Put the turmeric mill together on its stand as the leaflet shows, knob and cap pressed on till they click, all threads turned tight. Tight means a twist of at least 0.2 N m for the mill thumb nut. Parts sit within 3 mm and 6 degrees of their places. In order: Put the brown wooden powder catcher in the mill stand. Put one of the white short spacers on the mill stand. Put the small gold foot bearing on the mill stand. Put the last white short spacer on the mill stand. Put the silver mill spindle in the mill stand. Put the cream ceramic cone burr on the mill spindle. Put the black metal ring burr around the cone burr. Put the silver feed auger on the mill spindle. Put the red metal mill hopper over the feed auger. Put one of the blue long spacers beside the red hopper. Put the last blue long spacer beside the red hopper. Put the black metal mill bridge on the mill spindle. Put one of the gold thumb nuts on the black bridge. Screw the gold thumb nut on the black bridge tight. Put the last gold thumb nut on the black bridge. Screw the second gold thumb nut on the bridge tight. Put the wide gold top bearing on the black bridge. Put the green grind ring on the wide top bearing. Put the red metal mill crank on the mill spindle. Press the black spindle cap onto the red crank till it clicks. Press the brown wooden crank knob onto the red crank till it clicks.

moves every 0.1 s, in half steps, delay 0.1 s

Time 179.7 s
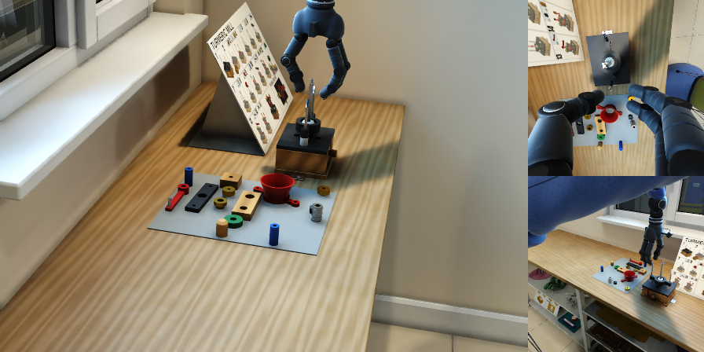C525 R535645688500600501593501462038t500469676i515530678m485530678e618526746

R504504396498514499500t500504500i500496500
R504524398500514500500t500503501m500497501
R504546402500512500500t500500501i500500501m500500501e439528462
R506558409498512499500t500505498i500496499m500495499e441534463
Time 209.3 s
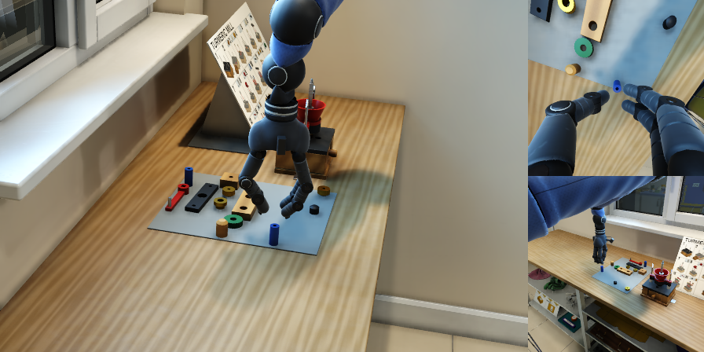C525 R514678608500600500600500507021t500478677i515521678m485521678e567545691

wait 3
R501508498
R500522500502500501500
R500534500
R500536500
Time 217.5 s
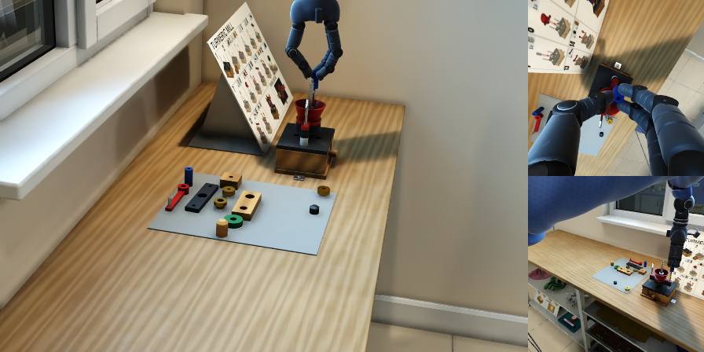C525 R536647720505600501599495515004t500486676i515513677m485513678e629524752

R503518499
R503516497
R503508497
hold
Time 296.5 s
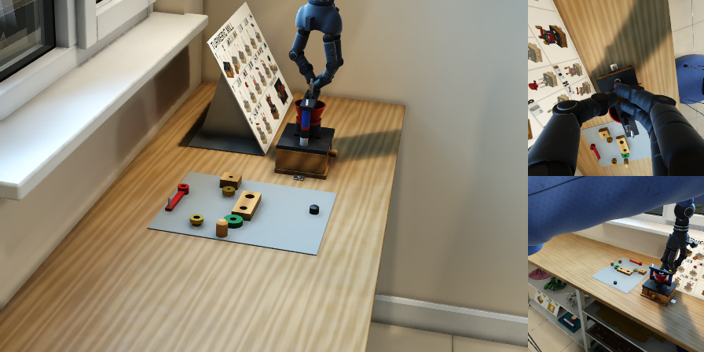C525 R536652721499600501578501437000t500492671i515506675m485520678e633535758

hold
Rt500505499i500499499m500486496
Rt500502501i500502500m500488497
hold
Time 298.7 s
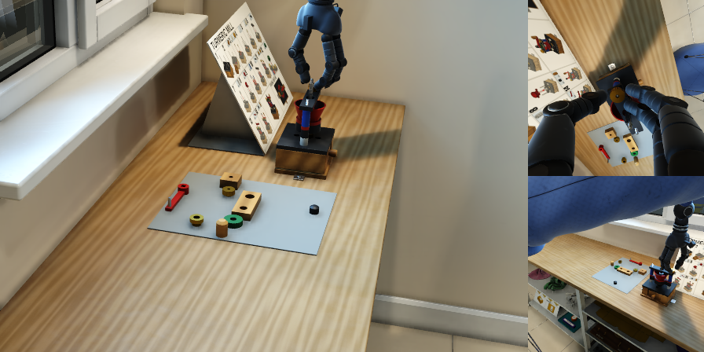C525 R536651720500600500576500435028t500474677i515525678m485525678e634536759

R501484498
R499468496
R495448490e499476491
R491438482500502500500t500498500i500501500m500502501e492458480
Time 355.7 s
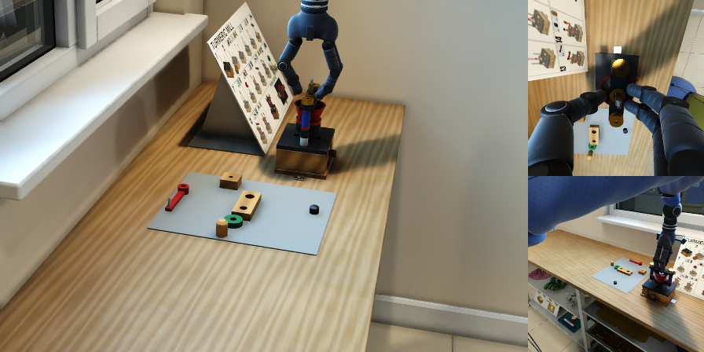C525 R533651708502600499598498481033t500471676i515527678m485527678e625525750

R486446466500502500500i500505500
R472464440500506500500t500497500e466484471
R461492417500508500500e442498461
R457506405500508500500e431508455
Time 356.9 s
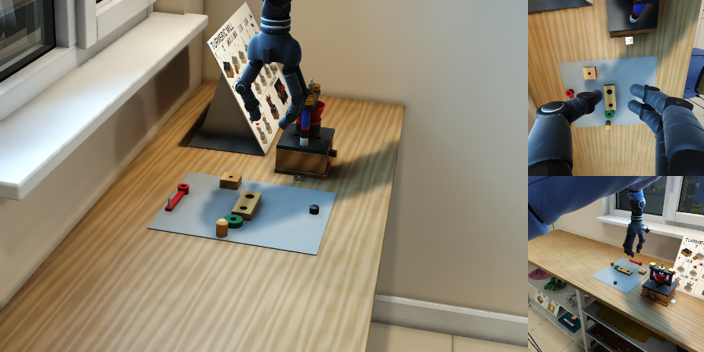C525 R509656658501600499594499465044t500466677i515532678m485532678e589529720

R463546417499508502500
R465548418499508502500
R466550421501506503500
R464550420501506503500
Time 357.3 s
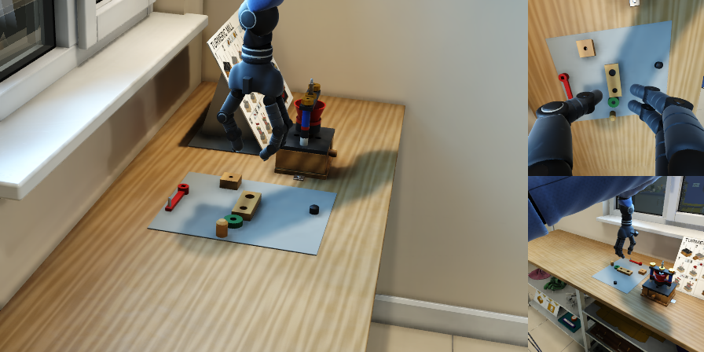C525 R501666640500600499592499460044t500466677i515532678m485532678e577538707

R465552422501506503500e451548434
R473558438499506502500e459548446
R481560457499504502500
R491550478
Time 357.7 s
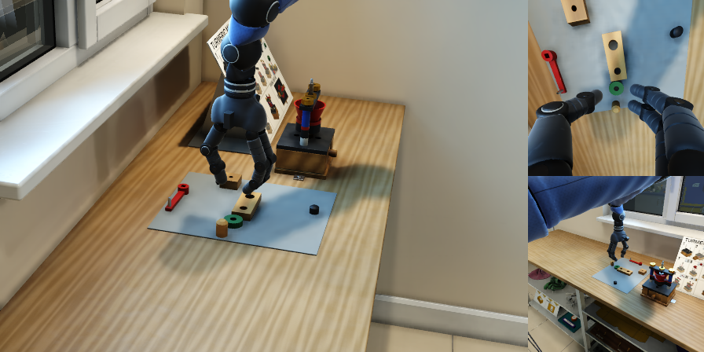C525 R495679627500600499590499456044t500466677i515532678m485532678e568548695

R498532493
R503512499
R503502499
hold
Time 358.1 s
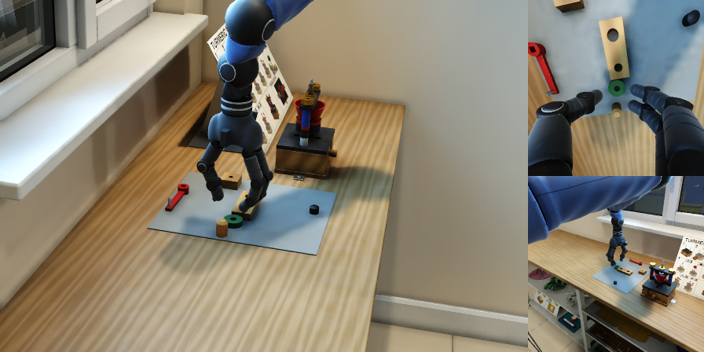C525 R494684627500600499590500456044t500466677i515532678m485532678e567551694

hold
hold
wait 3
R501506498
R501514496
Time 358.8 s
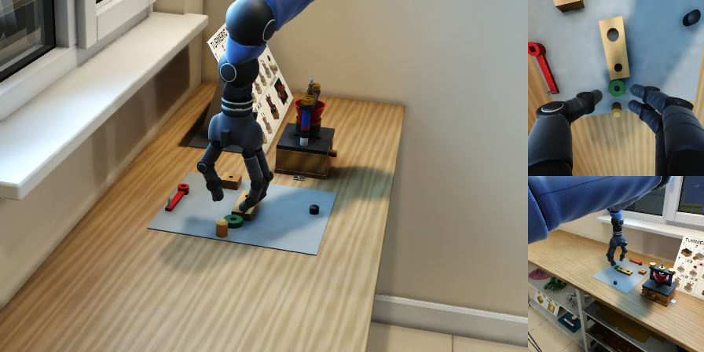C525 R494684627499600499590500456044t500466677i515532678m485532678e567551694

R501524496502502501500
R501528498
R503530499
R503526499
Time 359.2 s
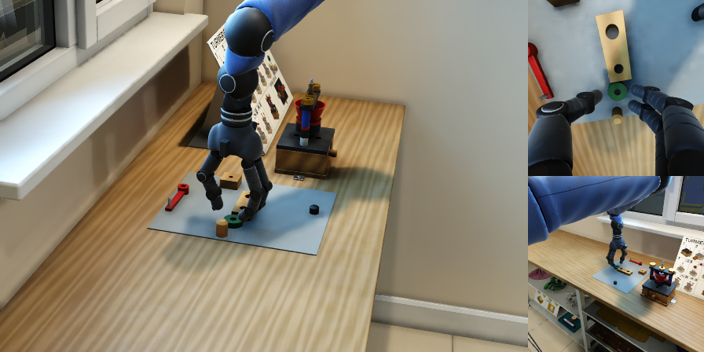C525 R494691627499600500590500455044t500466677i515532678m485532678e566556693

R503520497
R501516496
hold
R501500498
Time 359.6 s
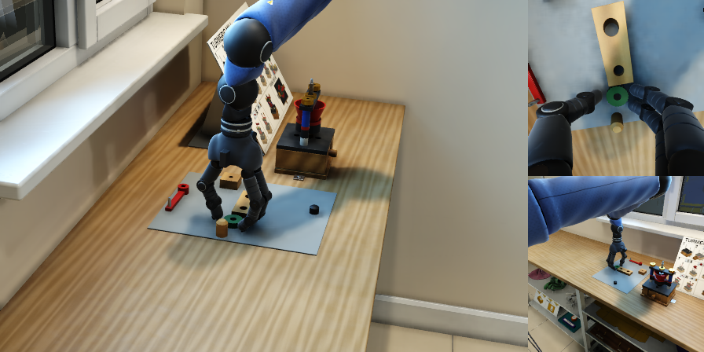C525 R494694626499600500590501456044t500466677i515532678m485532678e565558693

Rt500509500i500492500m500491500
Rt500512500i500488500m500488500
Rt500502500i500498500m500498500
Rt500507498i500495499m500495499
Rt500510496i500493497m500493497
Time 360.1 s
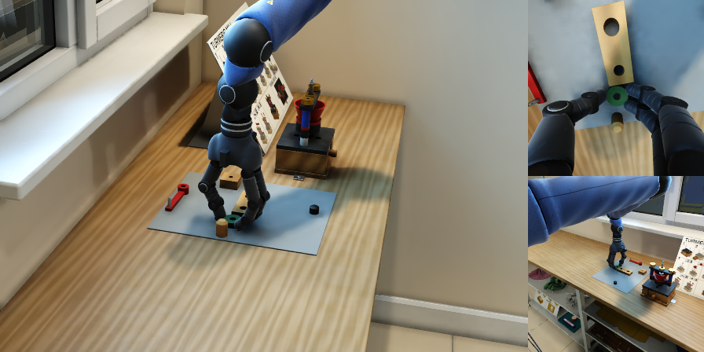C525 R494694626499600500590501456031t500472677i515526678m485525678e565558693

R503500499t500512496i500491497m500491497
Ri500491498
Ri500491498m500492498
hold
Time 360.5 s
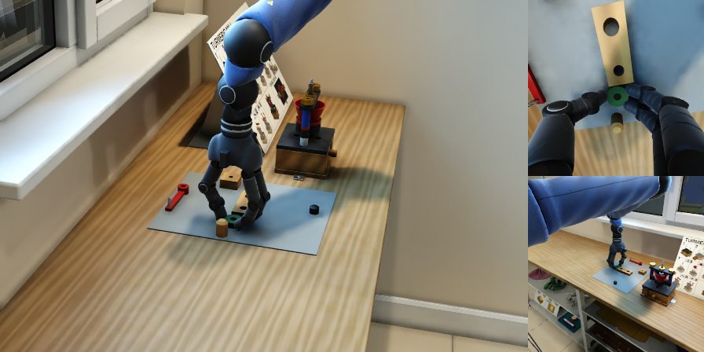C525 R494694626499600500590501456027t500475676i515525677m485524677e565558693

hold
R501488498
R502472501
R507450511500498500500e511466512
R516436527500496500500e519456526
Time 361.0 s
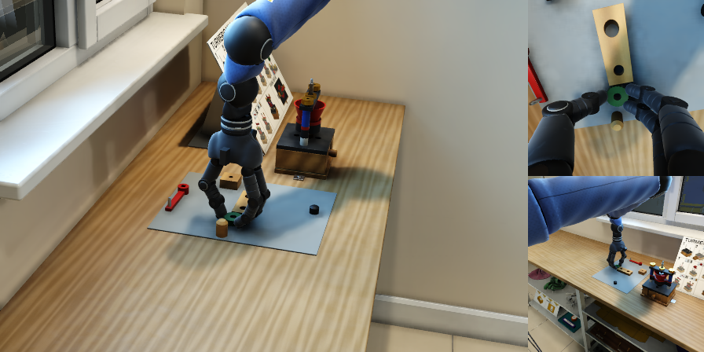C525 R494691627499600500590501456027t500475676i515525678m485524677e567554695

R524428546500496500500e531450545
R533430562500494500500
R535434569501494498500
R535434569501494498500
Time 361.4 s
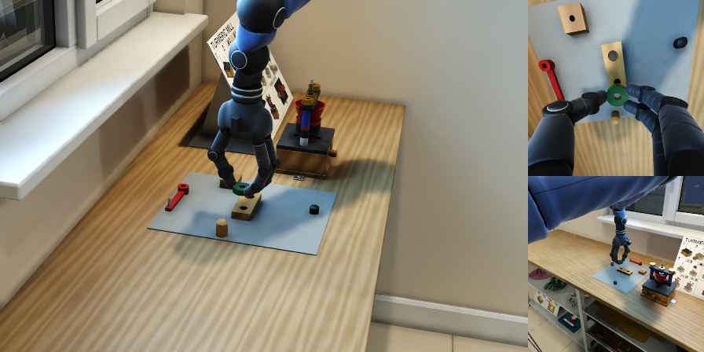C525 R500676638498600500591501459027t500475676i515525678m485524677e575543707

R535434569501492498500
R537434570501492498500e553452554
R538438573501494498500e554456552
R538440574501494498500e556464553
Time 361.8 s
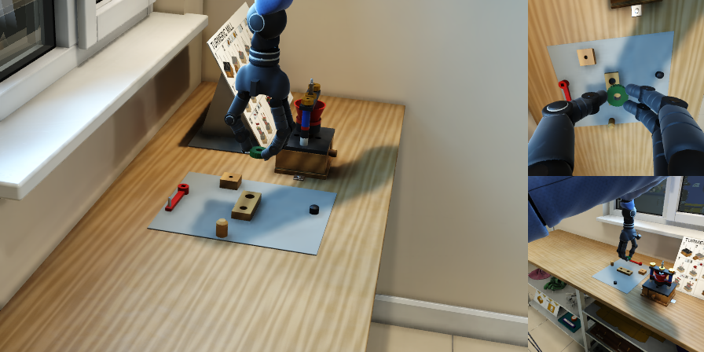C525 R508663654499600500593501464027t500475676i515525678m485524677e587532720

R538442574501492498500e558466552
R539446577501492498500e561468551
R540450580501492498500e561472549
R542454580501492498500e563476549
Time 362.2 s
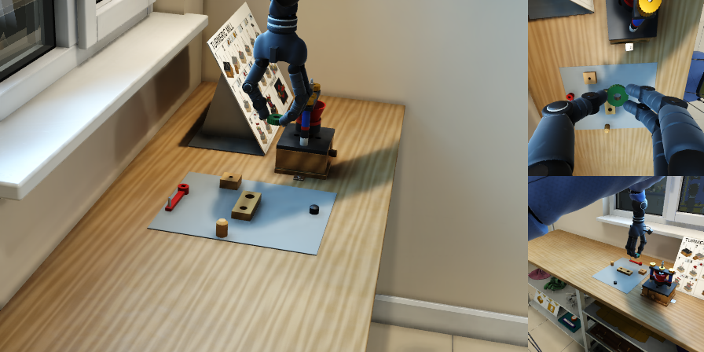C525 R516651671499600500595501469027t500475676i515525678m485524677e602524731

R541458582501492498500e566480548
R543462583501492498500e567484546
R545466585503492499500e567486544
R543466585502492501500e566488542
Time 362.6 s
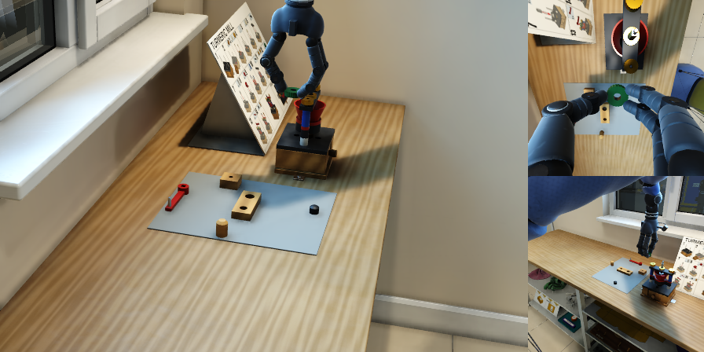C525 R525643689499600500597501475027t500475676i515525678m485524677e617520742

R541470578501494498500e561492538
R536476567501494498500e551496530
R523492544
R512506519
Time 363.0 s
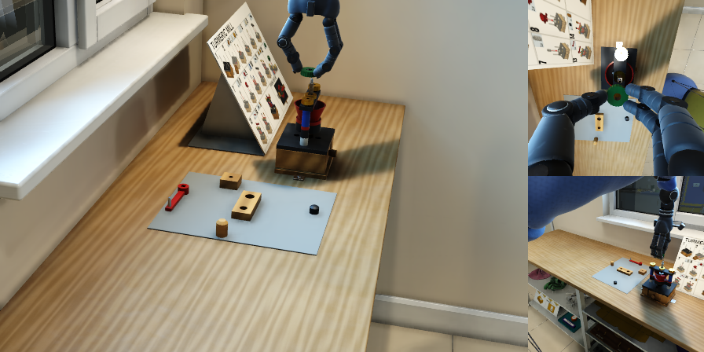C525 R533638706499600500598501480027t500475676i515525678m485524677e629518749

R505508504
hold
hold
hold
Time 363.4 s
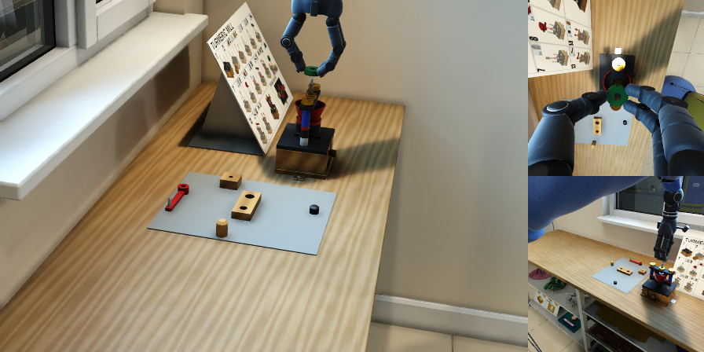C525 R534640707499600500598501480027t500475676i515525678m485524677e629519749

hold
R501498498
hold
hold
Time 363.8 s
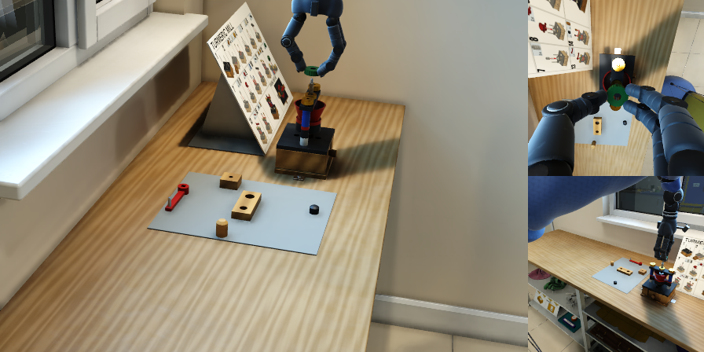C525 R534640708499600500598501480027t500475676i515525678m485524677e629519749

hold
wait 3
R501504496500498500500
R501512496
R501514496
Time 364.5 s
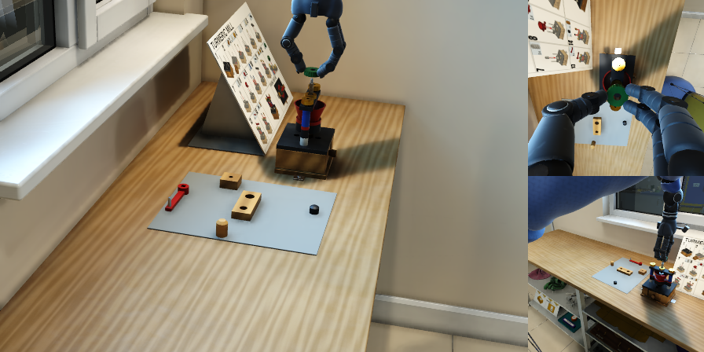C525 R534641707500600500598500481027t500475676i515525678m485524677e628520750

R501512498
R501512498
R501514496
R501512496
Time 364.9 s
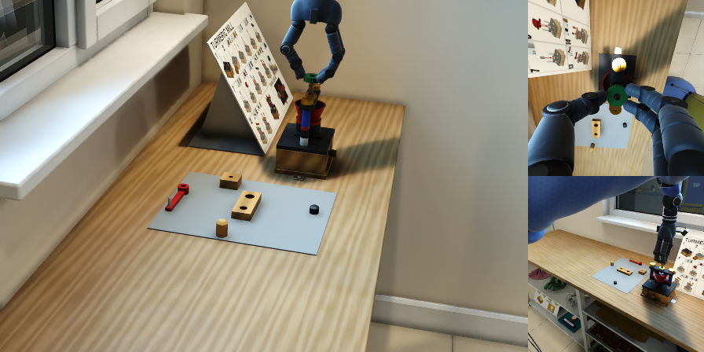C525 R534645707500600500598500481027t500475676i515525678m485524677e628522750

R501510496
R501504498
hold
hold
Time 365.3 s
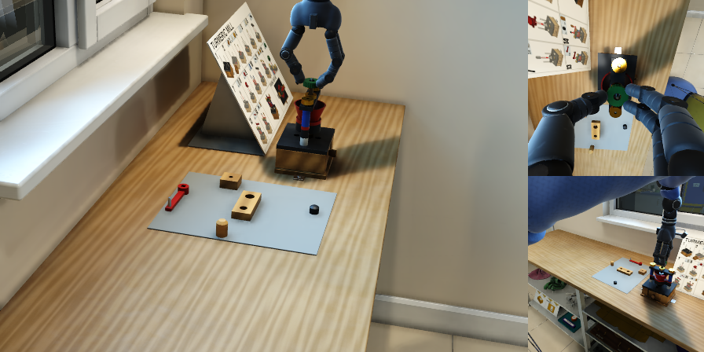C525 R534646707499600500598501481027t500475676i515525678m485524677e627523750

hold
R501502496
R501508496
R501514498
R501516498
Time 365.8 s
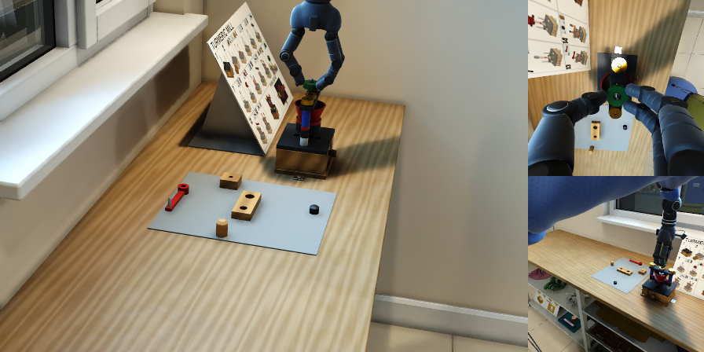C525 R534648707499600500598501481027t500475676i515525678m485524677e627524750

R503514497
R503510497e494504498
Re494502498
hold
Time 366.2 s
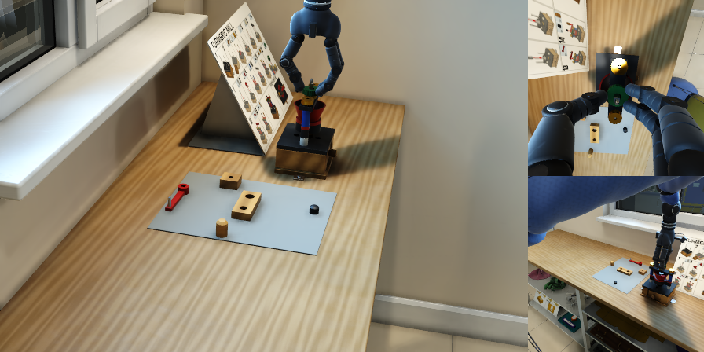C525 R534651707500600500598500481027t500475676i515525678m485524677e626525750

R501498498
hold
Rt500507498i500493498m500494499
Rt500502499i500498499m500498499
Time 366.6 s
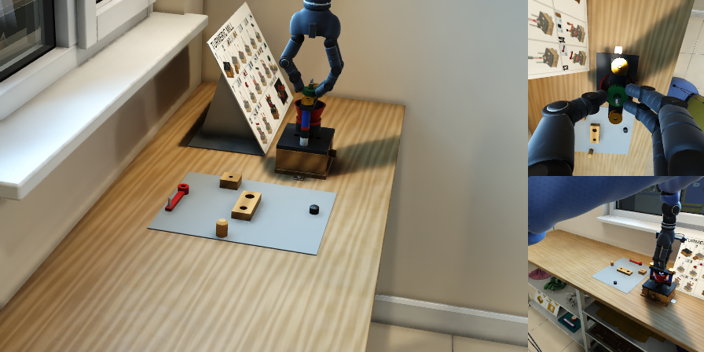C525 R534651707499600500598501481027t500475676i515525678m485524678e626525750

Rt500499500i500501500m500501500
Rt500498500i500502500m500502500
Rt500497500i500504500m500504500
Rt500496500i500504500m500504500
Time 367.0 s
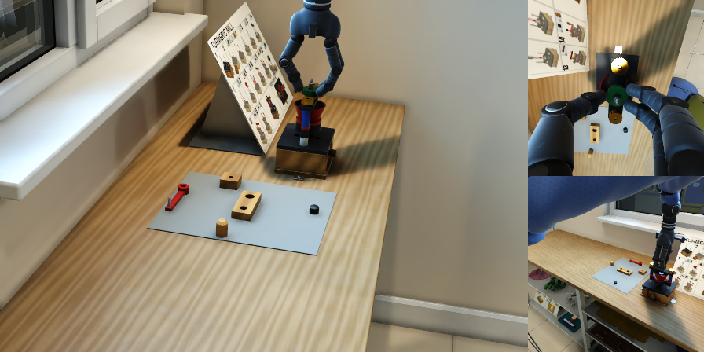C525 R534651707499600500598501481032t500472676i515527678m485526678e626525750

Rt500495500i500505500m500505500
Rm500504500
hold
Rm500502500
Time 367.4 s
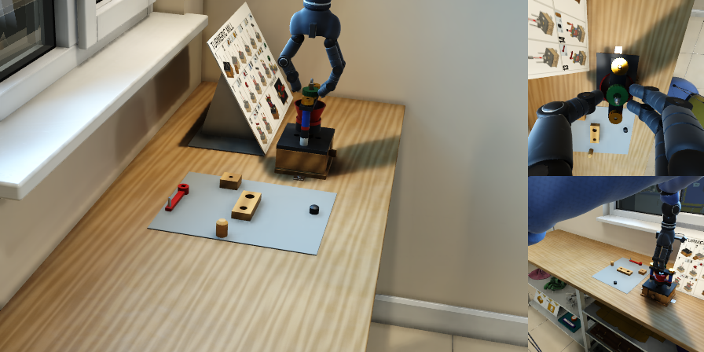C525 R534651707499600500598501481042t500467676i515532678m485532678e626525750

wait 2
R501484496
R500470494t500503500i500496500m500496500
R490454480500498500500t500504500
R476450460500496500500i500496500m500496500
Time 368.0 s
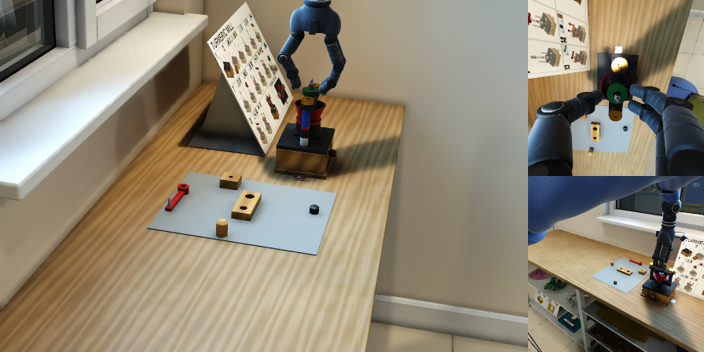C525 R533648707499600500598501481040t500468676i515530678m485531678e626522749

R459470435501494498500t500504500i500496500m500496500e447486458
R446500418501492498500t500499500i500500501m500500501e425496447
R437516413500492500500t500503500i500498500m500498500e418508442
R436520415500490500500i500498500m500498500e420514443
